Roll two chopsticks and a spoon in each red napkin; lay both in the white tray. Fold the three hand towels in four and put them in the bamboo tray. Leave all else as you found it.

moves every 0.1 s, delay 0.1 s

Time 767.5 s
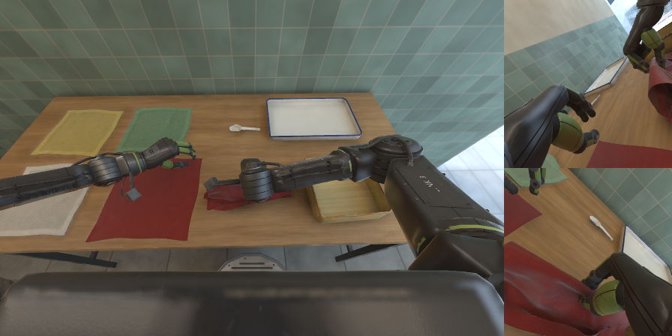C557 R502635321499600500494500600000t513535625i525548625m506552626r490543556l478542551e579581306 L452625342546581536435559452020t515471624i524436625m506436625r490460566l479461559e375560264 E500557

L508508508504511492500
L507508508504510493500
L507509507503510493500
L507508507503510493500
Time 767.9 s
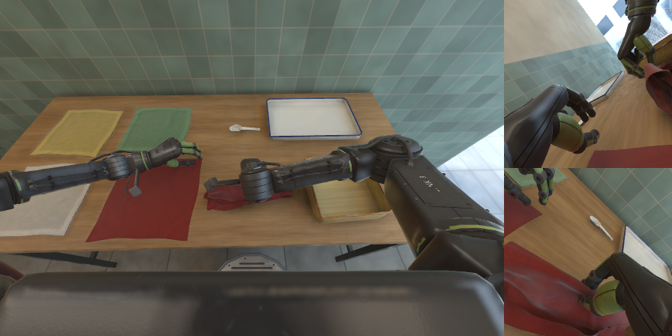C557 R502635321499600500494500600000t513535625i525548625m506552626r490543556l478542551e579581306 L456630346563571531436570469020t515471624i524436625m506436625r490460566l479461559e382567276 E500557

L506507507503509493500
L505506505502507494500
L504503502501504497500
hold
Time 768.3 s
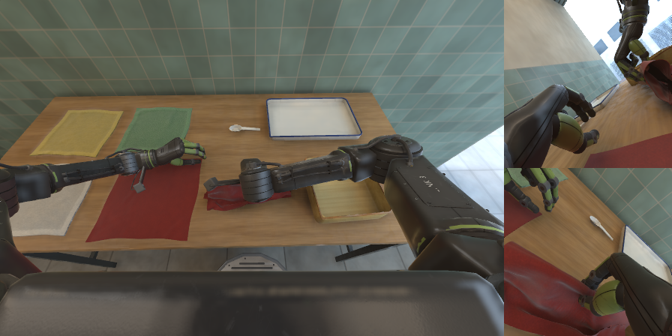C557 R502635321499600500494500600000t513535625i525548625m506552626r490543556l478542551e579581306 L458633349573564524440577479020t515471624i524436625m506436625r490460566l479461559e389573282 E500557

hold
L500498499
hold
hold
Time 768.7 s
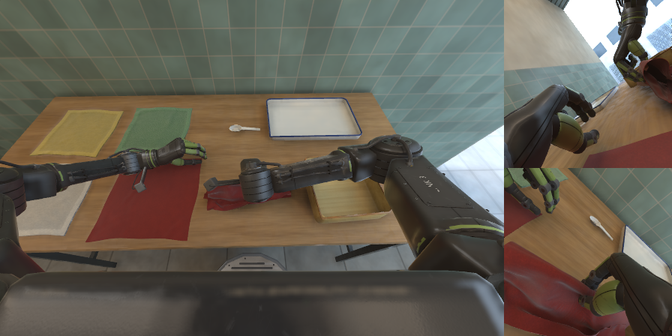C557 R502635321499600500494500600000t513535625i525548625m506552626r490543556l478542551e579581306 L458633349573564524440577479020t515471624i524436625m506436625r490460566l479461559e389573283 E500557

L500498500
hold
hold
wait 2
R501501499500499499500
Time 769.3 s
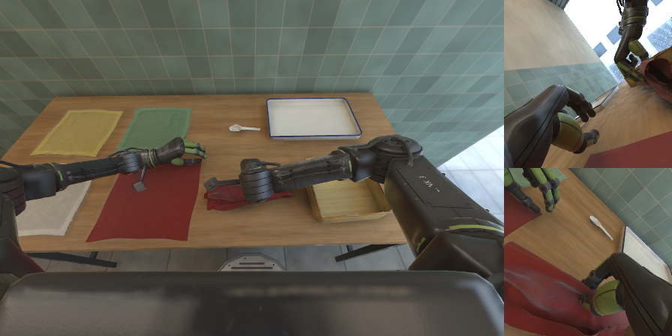C557 R502635321499600500494500600000t513535625i525548625m506552626r490543556l478542551e579581306 L458633349573564524440577479020t515471624i524436625m506436625r490460566l479461559e388572283 E500557

R500502499
R500502499
R501502499
R501502499
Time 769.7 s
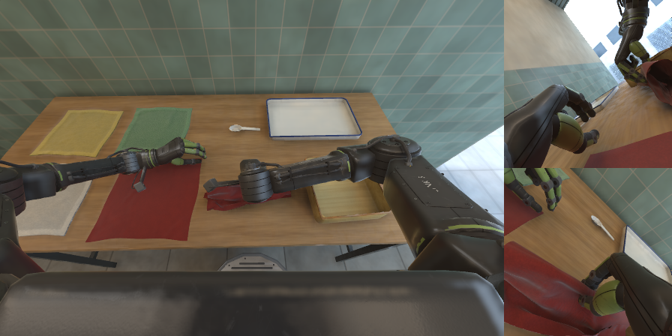C557 R501636321500600500493500600000t513535625i525548625m506552626r490543556l478542551e578581306 L458633349573564524440577479020t515471624i524436625m506436625r490460566l479461559e388572283 E500557

R501502499
R501501499
R501501499
R501502499
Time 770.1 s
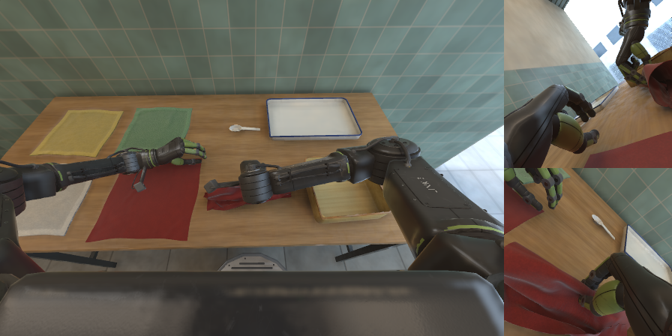C557 R501638321500600500493500600000t513535625i525548625m506552626r490543556l478542551e579582306 L458633349573564524440577479020t515471624i524436625m506436625r490460566l479461559e388573283 E500557

R501502499e499498501
R501502499
R501502499
R501502499
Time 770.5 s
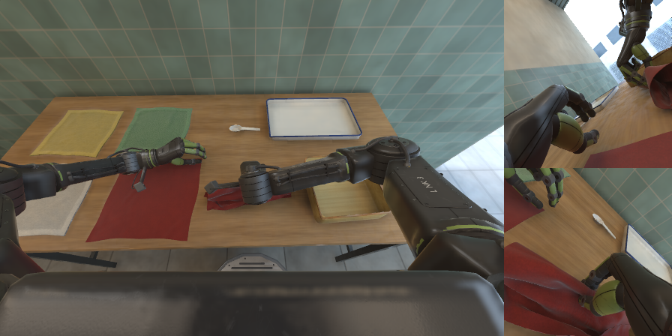C557 R502639321500600500493500600000t513535625i525548625m506552626r490543556l478542551e578582306 L458633349573564524440577479020t515471624i524436625m506436625r490460566l479461559e389573283 E500557

R501502499
R501502499
R501502499
R501499499
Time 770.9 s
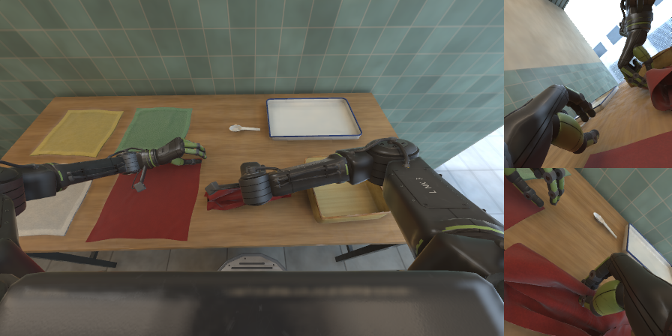C557 R502640321500600500493500600000t513535625i525548625m506552626r490543556l478542551e578582306 L458633349573564524440577479020t515471624i524436625m506436625r490460566l479461559e388573283 E500557

hold
hold
hold
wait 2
R501499498500501500500
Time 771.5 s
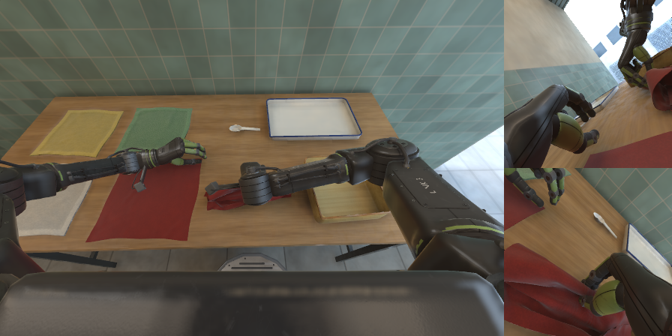C557 R502640321500600500493500600000t513535625i525548625m506552626r490543556l478542551e578582306 L458633349573564524440577479020t515471624i524436625m506436625r490460566l479461559e389573283 E500557

Rt503507498i500502500m500501499r500499502l500499501
R500499497t502489500i501518503m500518501r500498506l501498503
R501498496t502476500i502532501m500528500r500498505l501498507
R501498496t500474500i500526500r500498507l500499504
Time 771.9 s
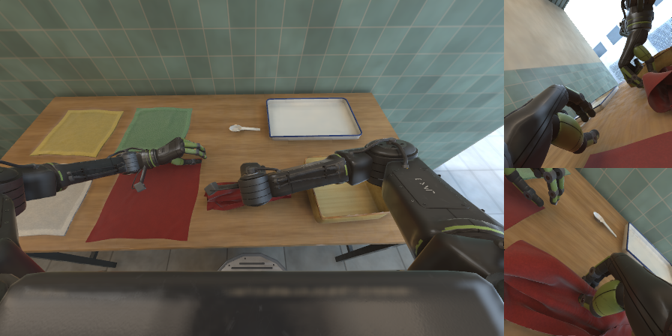C557 R501640320500600500494500600015t515531625i526559627m507563626r490542560l478540553e578583306 L458633349573564524440577479020t515471624i524436625m506436625r490460566l479461559e388573283 E500557

R501499497i498518498m500516499l500500502
R501499497r500499503l500500502
R501499497r500500502l501499502
R501499497l500500502
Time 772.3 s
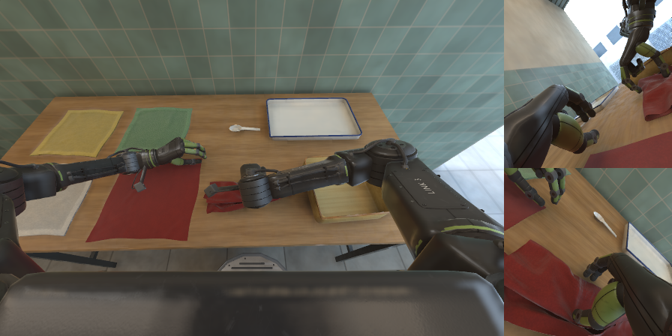C557 R502640319500600500494500600059t515510624i524584626m507585625r490540565l479539558e578583306 L458633349573564524440577479020t515471624i524436625m506436625r490460566l479461559e388573283 E500557

R501498497
R501498497l500500501
R501499497
R501499497
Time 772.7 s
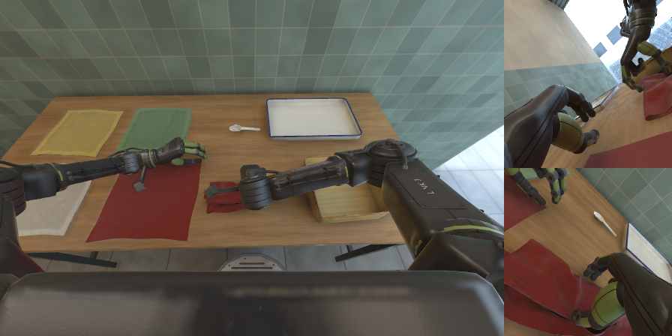C557 R502640318500600500494500600060t515509624i524584626m507585625r490540566l478539559e578583306 L458633349573564524440577479020t515471624i524436625m506436625r490460566l479461559e388573283 E500557

R501499497
R501499497
R501498497
R501498497
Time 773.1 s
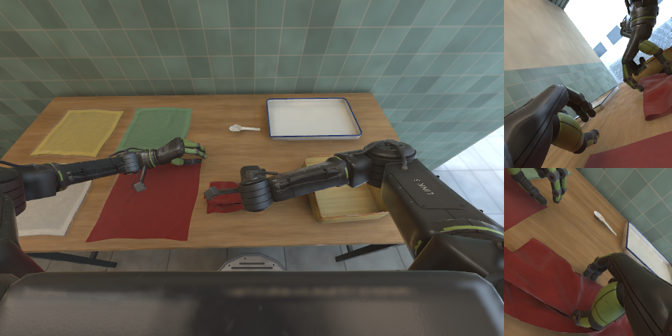C557 R502640317500600500494500600060t515509624i524584626m507585625r490540566l479539559e578584305 L458633349573564524440577479020t515471624i524436625m506436625r490460566l479461559e388573283 E500557

R500499497
hold
R501499498
hold
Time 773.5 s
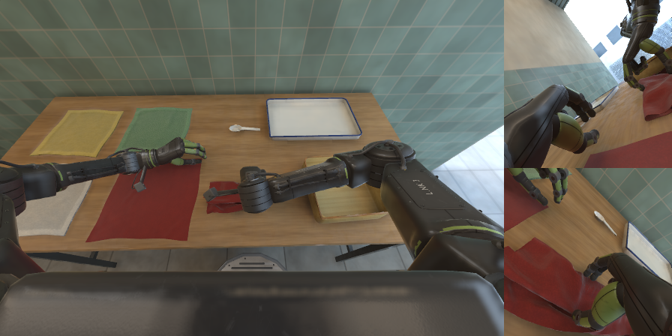C557 R501640316500600500494500600060t515509624i524584626m507585625r490540566l479539559e578584305 L458633349573564524440577479020t515471624i524436625m506436625r490460566l479461559e389573283 E500557

hold
hold
R501494498
R501489497501500501500
R501486496
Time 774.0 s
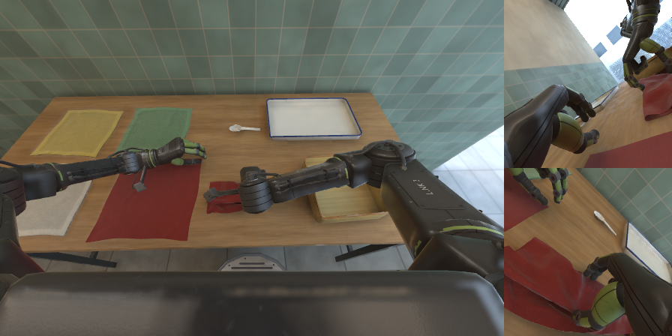C557 R502639316500600500494500600060t515509624i524584626m507585625r490540566l479539559e578584305 L458633349573564524440577479020t515471624i524436625m506436625r490460566l479461559e388573283 E500557

R502486495
R502486496
R502485497e500491504
R504485498
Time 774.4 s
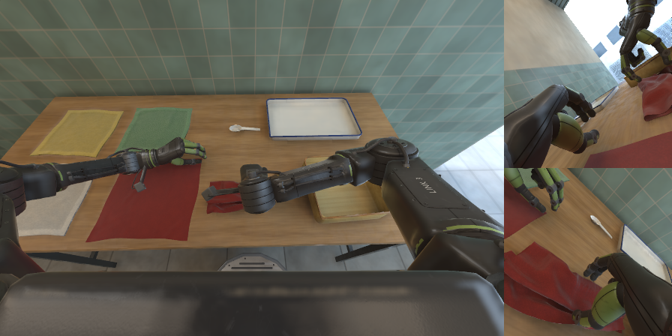C557 R502632315500600500494499600060t515509624i524584626m507585625r490540566l479539559e578581307 L458633349573564524440577479020t515471624i524436625m506436625r490460566l479461559e389573283 E500557

R506485498500501500500
R508486498
R509486499500501500500
R511486499500501500500
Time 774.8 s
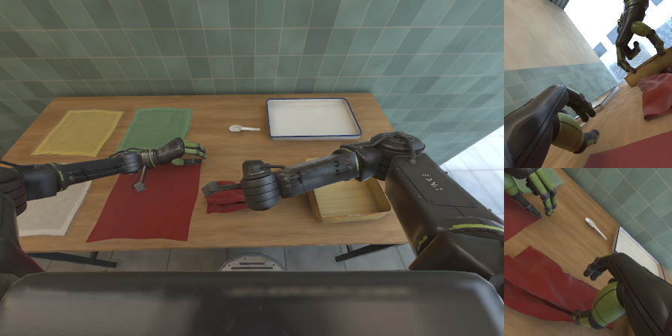C557 R504627314499600501495499600060t515509624i524584626m507585625r490540566l479539559e579579307 L458633349573564524440577479020t515471624i524436625m506436625r490460566l479461559e389573283 E500557

R513487499500502500500
R513488499
R513489499500502500500
R513490499e511493499
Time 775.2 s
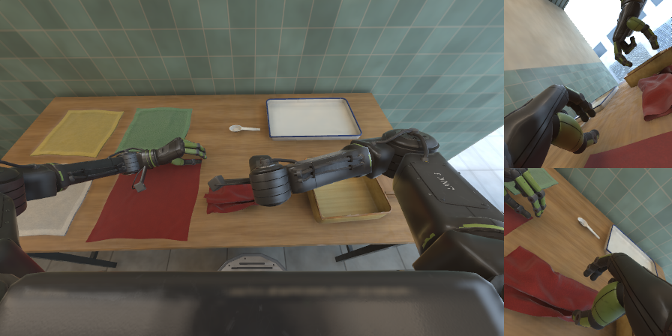C557 R509621314500600501497499600060t515509624i524584626m507585625r490540566l479539559e584576307 L458633349573564524440577479020t515471624i524436625m506436625r490460566l479461559e389573283 E500557

R512492499500501500500e510492499
R508495499500501500500
hold
R501499499
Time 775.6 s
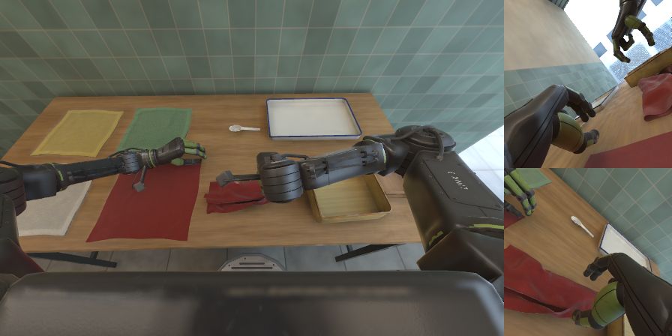C557 R513618314499600501499499600060t515509624i524584626m507585625r490540566l479539559e587574306 L458633349573564524440577479020t515471624i524436625m506436625r490460566l479461559e388573283 E500557

hold
Rt500505500i500496500m500495500 L501498499500499501500t500495500i500504500m500505500
R503499499 L501493496499496503500
R506499499t500505500i500495500m500495500 L501488494498493506500i500504500m500505500
R507500499t500504500i500495500m500495500 L502486492498491508500t500496500i500504500m500504500
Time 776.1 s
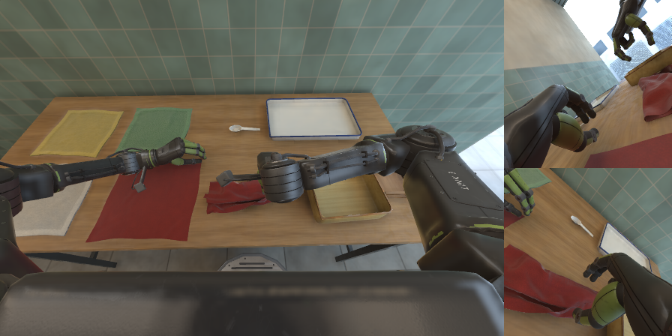C557 R513618314500600500499500600053t515513624i524581626m507581625r490540566l479539559e588574306 L458632349571565526439576477013t515467624i524439625m506440625r490460566l479461559e387571281 E500557

R507500499t500504500i500495500m500495500 L502486491497490508500t500499500i499500500m500501500
R508500499t500504500i500494500m500495500 L502486491496489508500t501495499i499502500m500503499r500500499
R508501499t500504500i500494500m500495500 L502486491496488508500t500498500i500502500m500501500r500500501
R507501499t500504500i500494500m500495500 L502486490496488508500t500495499m500503499r500500499
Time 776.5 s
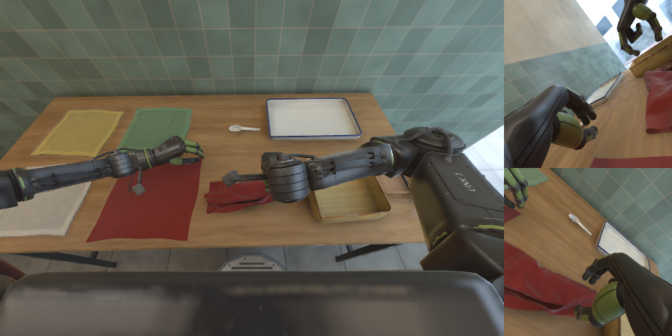C557 R516618314500600500499500600042t515518624i524574626m507575625r490540566l479539559e591574305 L458627345558575532435566464007t515464624i523441625m506443625r490460566l479461559e380564273 E500557

R507501499t500504500i500494500m500495500 L502487490495488508500t501490496i499505498m500505497r500500497l500499498
R508501499t500504500i500494500m500495500 L503488490495488508500t500498500i500501500m500501500r499500500l500499500
R508501500t500504500i500494500m500495500 L503490489494488508500t499504502m500497502r500500501l500500501
R507501500t500505500i500494500m500495500 L503492487493488508500m500497502r500500502
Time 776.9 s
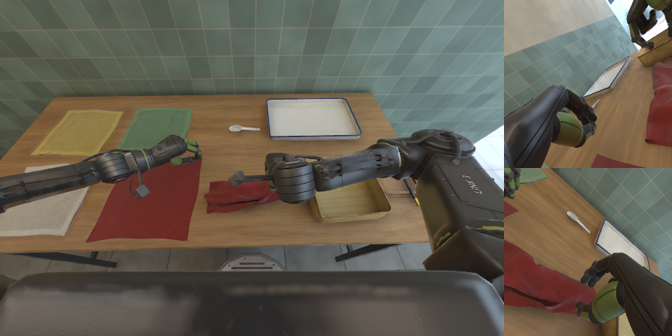C557 R519619314500600500499500600030t515522624i524567626m507569625r490540566l479539559e594574303 L458622341543583535436555447000t516457622i523445624m506447624r490460564l478460558e375562263 E500557

R507501499t500505500i500494500m500495500 L502494487493488507500t500503501e498515483
R507502499500500499500t500505500i500493500m500495500 L501494488494487507500
R507502499t500505500m500495500 L502494489494487506500
R507501499t500505500m500494500 L503497487493487505500
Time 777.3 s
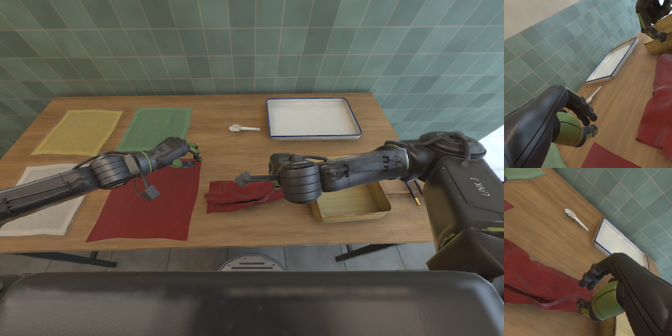C557 R522620314500600500499500600017t515528625i524559626m507562626r490540566l479539559e597573302 L458620335527591532442542430003t515462625i524444625m506444626r490460566l478461560e374567256 E500557

R507502499499500500500t500505500 L504498487492487505500
R506503498t500505500 L506499486492487504500
R506503498t500502499i500500499m500499499 L507500486492487504500
R506503497499500500500t500503500 L508502486491487503500
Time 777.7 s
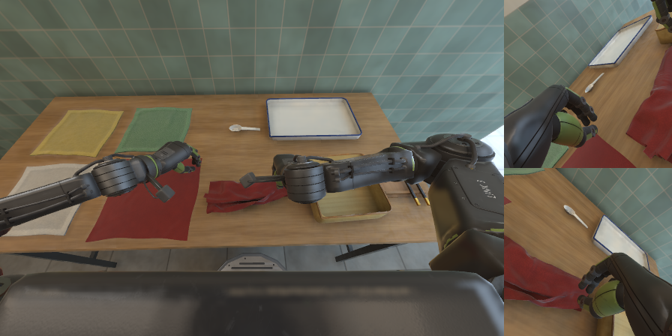C557 R524621314500600499499501600007t515534625i524556626m507556626r490540566l479539559e600573300 L459619329515596525455529416004t515463625i524444625m506444626r490460566l478461560e375570257 E500557

R506503496i500501500 L510502486491487503500
R505503495e506499497 L511503486491488503500
R505504495499500500500m500501501e505499497 L511504486490488502500
R505504496e505499497 L511505485490488502500
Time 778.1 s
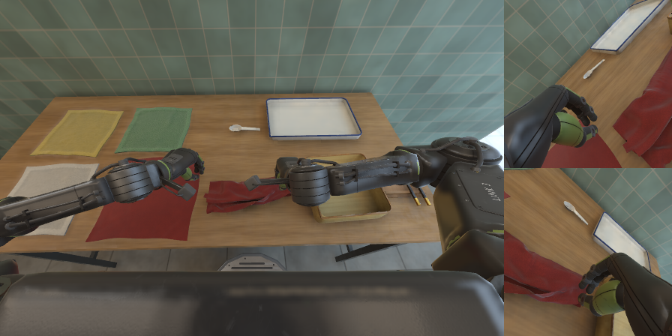C557 R527623313500600498499502600004t515537625i524557625m507556625r490540566l479539559e602574298 L462621323507599514471516406004t515463625i524444625m506444626r490460566l478461560e380578264 E500557

R504504495499500500500 L511505485491488502500
R504503495498500500500 L511506486491489501500
R504504495 L511507486491490501500
R503504496 L511508487492490501500
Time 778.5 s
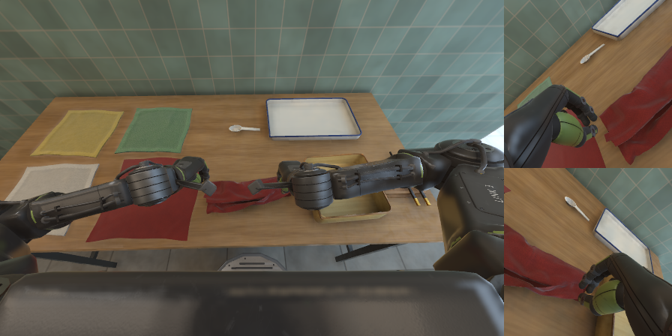C557 R528625311501600496499504600005t515537625i524557625m507557626r490540566l479539559e604574297 L467624316504600501488502401004t515463625i524444625m506444626r490460566l478461560e387586271 E500557

R503503496499500500500 L510507489493491500500
R502501497 L506504493495494500500
hold
L500499499
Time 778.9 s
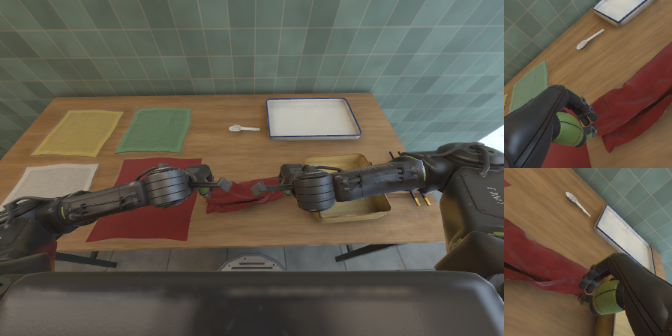C557 R529627310501600495499505600005t515537625i524557625m507557626r490540566l479539559e605575296 L470627311504600491501491400004t515463625i524444625m506444626r490460566l478461560e394592276 E500557

hold
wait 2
R500499499
R499499499 L501500499
hold
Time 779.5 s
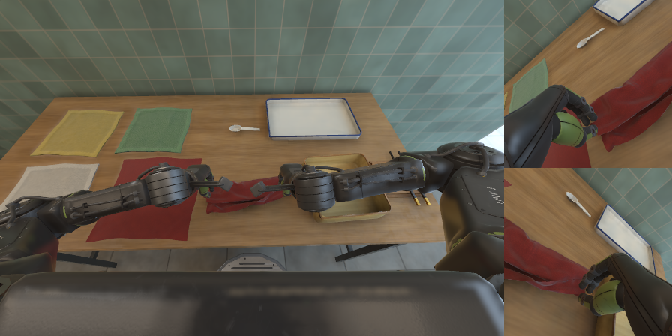C557 R529627310501600495499505600005t515537625i524557625m507557626r490540566l479539559e605575296 L470627311503600491501491400004t515463625i524444625m506444626r490460566l478461560e395593276 E500557

hold
hold
B496500500
B485500500
L500498497 B470499500
